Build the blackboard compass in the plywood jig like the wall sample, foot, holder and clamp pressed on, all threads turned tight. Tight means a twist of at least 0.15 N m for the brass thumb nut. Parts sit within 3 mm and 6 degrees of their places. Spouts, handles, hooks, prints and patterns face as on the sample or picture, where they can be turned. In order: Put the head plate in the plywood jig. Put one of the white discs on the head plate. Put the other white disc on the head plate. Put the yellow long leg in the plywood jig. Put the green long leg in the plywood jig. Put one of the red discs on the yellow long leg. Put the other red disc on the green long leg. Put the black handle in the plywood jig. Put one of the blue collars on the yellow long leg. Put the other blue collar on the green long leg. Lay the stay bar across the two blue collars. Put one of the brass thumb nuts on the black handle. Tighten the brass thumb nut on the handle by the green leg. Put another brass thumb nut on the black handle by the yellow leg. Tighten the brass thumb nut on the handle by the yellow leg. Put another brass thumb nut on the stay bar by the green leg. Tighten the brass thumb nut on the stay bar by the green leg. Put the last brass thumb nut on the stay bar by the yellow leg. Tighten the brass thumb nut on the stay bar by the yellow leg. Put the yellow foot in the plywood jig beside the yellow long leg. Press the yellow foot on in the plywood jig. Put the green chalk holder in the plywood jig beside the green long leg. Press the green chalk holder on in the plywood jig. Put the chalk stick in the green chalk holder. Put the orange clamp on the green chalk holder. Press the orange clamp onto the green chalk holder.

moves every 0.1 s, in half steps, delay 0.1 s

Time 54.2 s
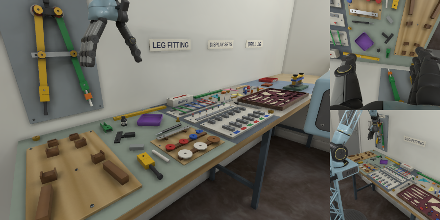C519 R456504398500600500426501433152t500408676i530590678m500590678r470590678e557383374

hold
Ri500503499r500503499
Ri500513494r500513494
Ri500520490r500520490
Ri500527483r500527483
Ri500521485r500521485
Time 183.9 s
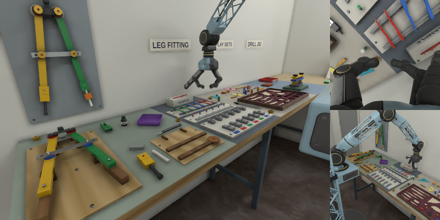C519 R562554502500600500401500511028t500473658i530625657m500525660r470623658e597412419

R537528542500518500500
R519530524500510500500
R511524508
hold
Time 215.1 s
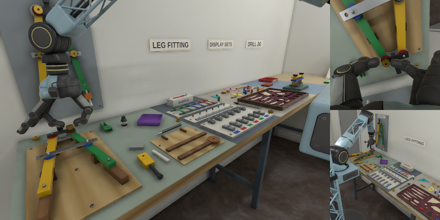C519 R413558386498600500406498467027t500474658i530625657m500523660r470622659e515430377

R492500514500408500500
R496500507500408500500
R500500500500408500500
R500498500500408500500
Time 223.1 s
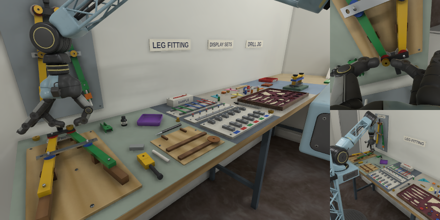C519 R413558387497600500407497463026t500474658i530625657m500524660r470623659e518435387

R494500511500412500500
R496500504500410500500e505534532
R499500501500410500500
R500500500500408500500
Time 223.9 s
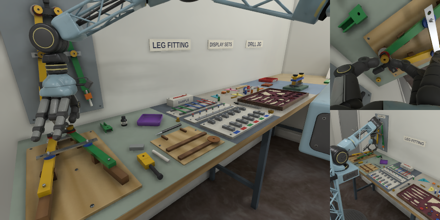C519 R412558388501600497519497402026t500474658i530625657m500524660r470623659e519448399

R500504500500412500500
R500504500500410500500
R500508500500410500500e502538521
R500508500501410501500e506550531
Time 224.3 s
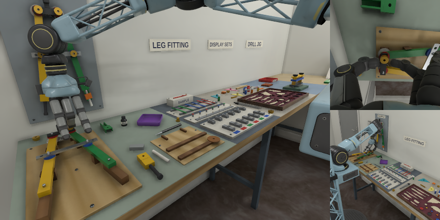C519 R412559388502600498569497427026t500474658i530625657m500524660r470623659e519452401

R501508501500420500500e509564537
R500504500500450500500e509546525
hold
hold
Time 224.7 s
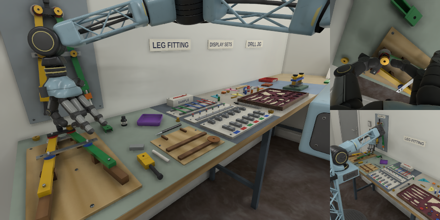C519 R412560389502600499594497466026t500474658i530625657m500524660r470623659e521463407

hold
R500500500500504500500t500502500m500498500r500502498
R500500500500504500500t500505500m500496500
R500500500500506500500m500496500
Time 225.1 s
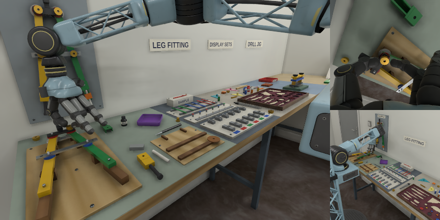C519 R412560388502600499593497465024t500475658i530625657m500523660r470622659e521463407

R500500500500510500500t500504500m500496500
R500500500500518500500t500498500m500496501
R501500499500530500500t500500499m500498499
R501500499500558500500t500502498i500497502m500496498r500501499e494458477
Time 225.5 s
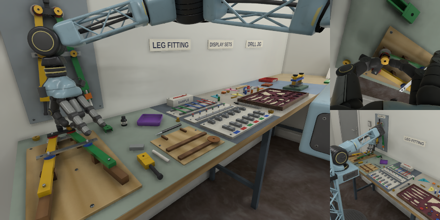C519 R412560388502600499590497456018t500477658i530625657m500519660r470622660e521462407

R500502500500584500500t500504499i500496504m500496498r500499501e485422449
R500500500500596500500i500496503r500498501e479406430
R500500500500596500500i500499501r500499501e479418427
R500500503500594500500i500498501r500499501
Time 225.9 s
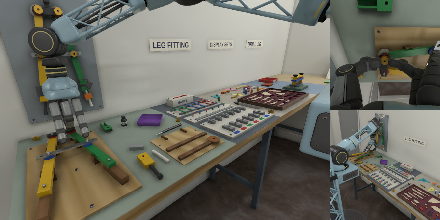C519 R412560388501600498543498410016t500479658i530619662m500518659r470619662e517446394

R501500501500594500500i500497503r500496503
R501500501499594499500t500503499m500496499r500499501
R500500500499592499500i500497502
R499502499500592500500i500499500r500499500
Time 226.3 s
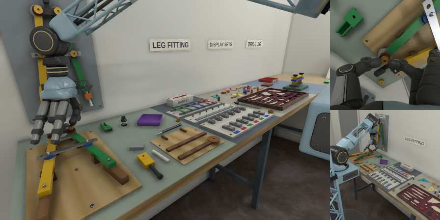C519 R412560388500600498485498401016t500479658i530617664m500518659r470618663e516441389

R500502500500594500500i500499500r500499500
R500502500500594500500i500498501r500499500
R500502500500592500500r500497502
R500502500500594500500
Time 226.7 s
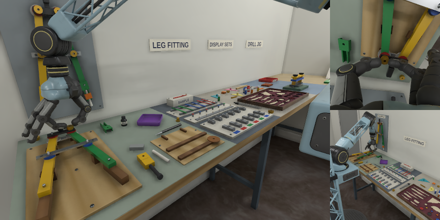C519 R412560389498600498427498432016t500479658i530614665m500518660r470616663e514436383

R500502500500596500500
R500502500500596500500
R500502500500596500500
R500502500500598500500
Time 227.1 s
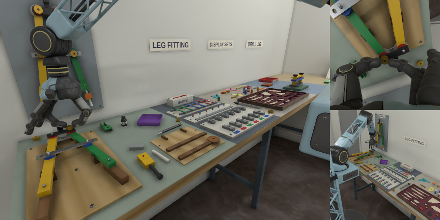C519 R412560389497600500400497502016t500479658i530613666m500518660r470614666e512432373

R500502500500598500500
R500502500500596500500
R500502500500596500500
R500502500500598500500
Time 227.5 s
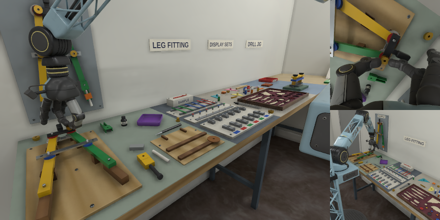C519 R412560389498600502420497559016t500479658i530613666m500518660r470614666e509430366

R500502500500598500500
R500504500500596500500
R500504500500596500500
R500504500500598500500
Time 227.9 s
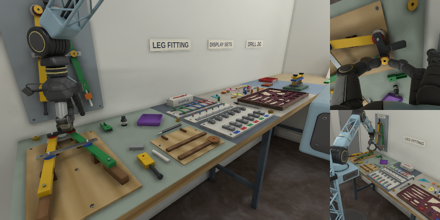C519 R412560389499600503485497599016t500479658i530613666m500518660r470614666e506430356

R500504500499598499500
R500504500499598499500
R500504500500596500500
R500502500501592499500e488510472
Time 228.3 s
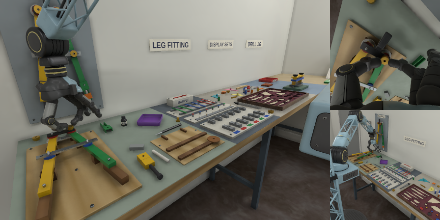C519 R412560389501600502545498589016t500479658i530613666m500518659r470614666e503431350

R500504500501562499500
R501504501500526500500
R501504501500504500500i500499501m500494498r500499501
Rt500504498i500497502m500494497r500497502
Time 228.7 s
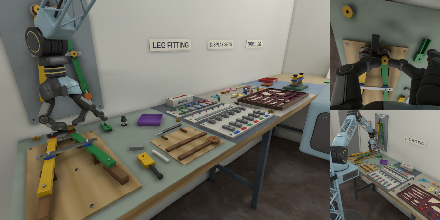C519 R412560389501600502574498567016t500479658i530613666m500518660r470613666e502432346

Rm500495498
R500504500500496500500t500501499i500499500m500498499r500499500
R501504501500494500500t500499500i500502499m500501500r500502499
R501502501501490499500
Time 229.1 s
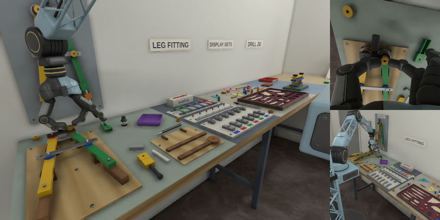C519 R412560389501600502574498568016t500479658i530611667m500518660r470611667e502432346

R500502500501484499500t500498500
R500500500501454499500m500502500
R500498500501422499500t500497500m500503500
R500502500503402497500t500495500i500503498m500506500r500503497
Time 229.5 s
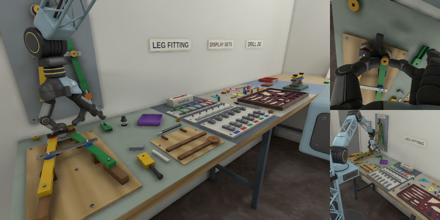C519 R412560389502600503556496583019t500477658i530613666m500520660r470613666e502432347

R501510499501402499500t500496500i500507495r500507495
R501510499501436499500i500508493r500509493
R501502501501474501500i500507494r500507494
Ri500505496r500503497
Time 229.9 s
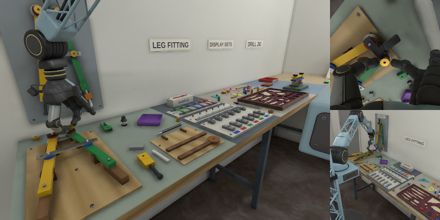C519 R412561389501600505504495600028t500473657i530620661m500525660r470621660e504431352

Ri500503497r500505496
Ri500501499r500503497
Rr500504496
Rt500504500i500503497m500497500r500502498
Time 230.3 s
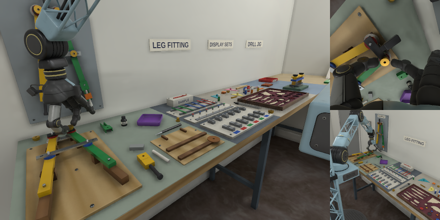C519 R412561389500600506504494600029t500473658i530621660m500525660r470623659e504431352

Rt500505500m500496500
R503498500m500496500
Rt500503500m500496500
Rt500503500m500496500
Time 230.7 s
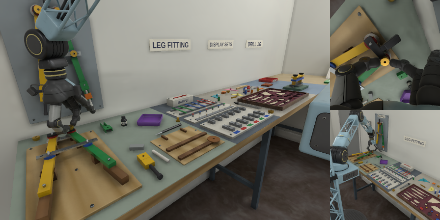C519 R412561389500600506504494600021t500477658i530621660m500521660r470625657e504430352

Rt500498500m500499500
R500500500500506500500t500505497i500502498m500490495r500497503
R500500500500522500500t500513492i500499501m500478487r500493506
R500502500500534500500t500519489i500495504m500471480r500493506
R500500500500538500500i500493505m500473482r500492506
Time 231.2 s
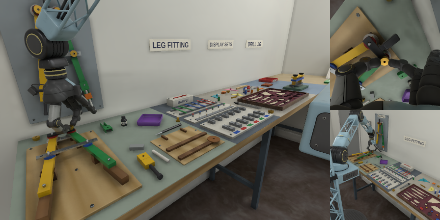C519 R412561389501600506514494599017t500478657i530619662m500518658r470620661e504431351

R500500500500538500500t500520489i500492506m500471482r500492506
R500500500500540500500i500492505r500492506
R500500500500540500500i500492505m500470481r500492505
R500502500500540500500t500520488i500493504r500492505
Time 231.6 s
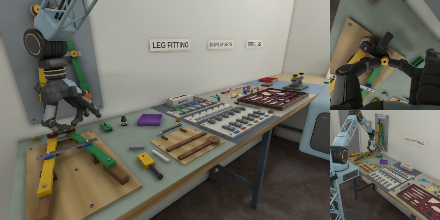C519 R412561389502600505537495593016t500478658i530611668m500518659r470612667e503431349

R500502500500536500500i500493504r500492505
R500502500500534500500i500493504r500492505
R500502500501526499500
hold
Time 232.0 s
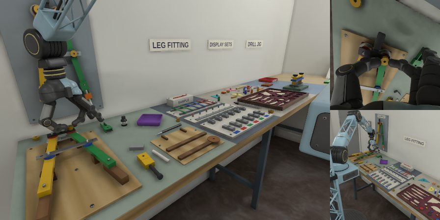C519 R412561389503600504562495578016t500479658i530601674m500518659r470601674e501433346

hold
hold
R499502501500524500500
R497502500500548500500
